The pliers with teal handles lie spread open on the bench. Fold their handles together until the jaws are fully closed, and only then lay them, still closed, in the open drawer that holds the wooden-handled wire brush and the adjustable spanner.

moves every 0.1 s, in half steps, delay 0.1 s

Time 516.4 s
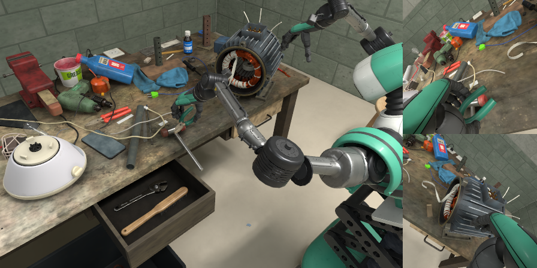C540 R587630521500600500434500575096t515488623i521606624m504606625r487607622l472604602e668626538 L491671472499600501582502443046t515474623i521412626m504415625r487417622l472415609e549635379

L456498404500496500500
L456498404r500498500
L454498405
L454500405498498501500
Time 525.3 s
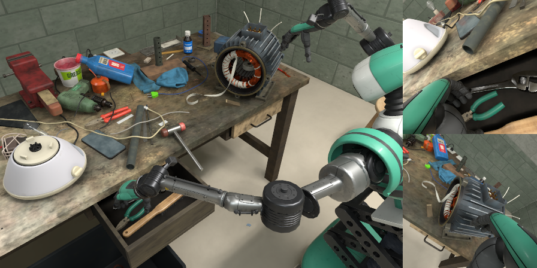C540 R587630521500600500434500575096t515488623i521606624m504606625r487607622l472604602e668627538 L453706408500600500586500450059t515489624i520415625m504416625r487417621l472415609e552653366

L523406484499508498500i500501500
L523404486499508498500
L521406486499508498500
L520416489499508498500
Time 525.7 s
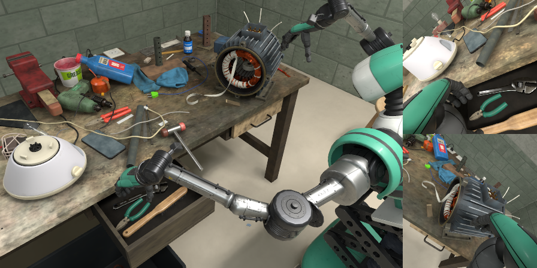C540 R587630521500600500434500575096t515488623i521606624m504606625r487607622l472604602e668627538 L458684405500600500584500445058t515489624i521416625m504416625r487417621l472415609e554655363

L516432492
L513452494500504500500
L507472496
hold
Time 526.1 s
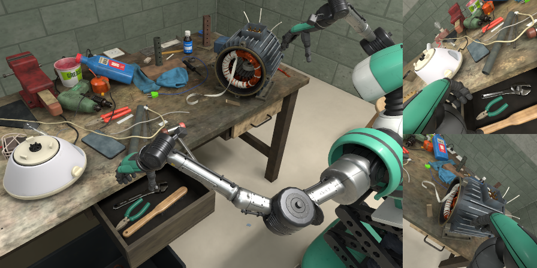C540 R587630521500600500434500575096t515488623i521606624m504606625r487607622l472604602e668627538 L461672403500600500582500443058t515489624i521416625m504416625r487417621l472415609e554652363

L500496500
hold
hold
hold
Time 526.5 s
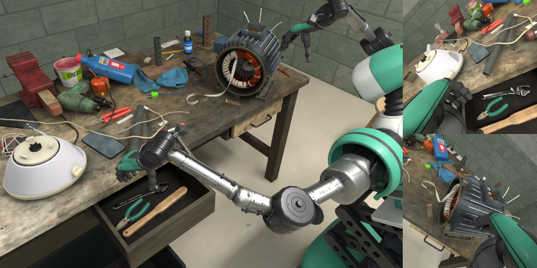C540 R587630521500600500434500575096t515488623i521606624m504606625r487607622l472604602e668627538 L461671403500600500582500442058t515489624i521416625m504416625r487417621l472415609e554651364

hold
hold
hold
hold
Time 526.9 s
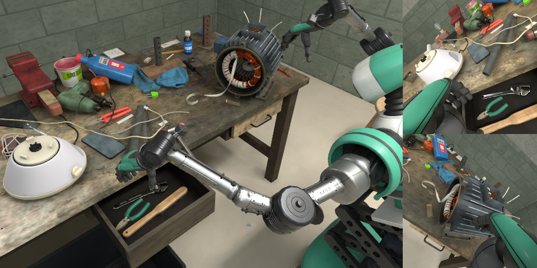C540 R587630521500600500434500575096t515488623i521606624m504606625r487607622l472604602e668627538 L461671403500600500582500442058t515489624i521416625m504416625r487417621l472415609e554651364

hold
hold
hold
hold
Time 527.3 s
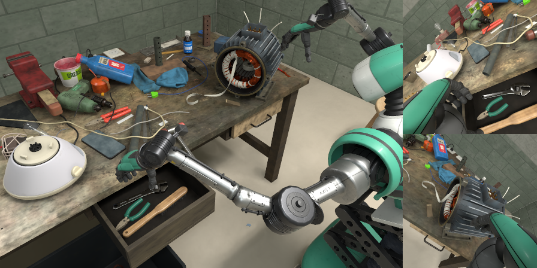C540 R587630521500600500434500575096t515488623i521606624m504606625r487607622l472604602e668627538 L461671403500600500582500442058t515489624i521416625m504416625r487417621l472415609e554651364

done
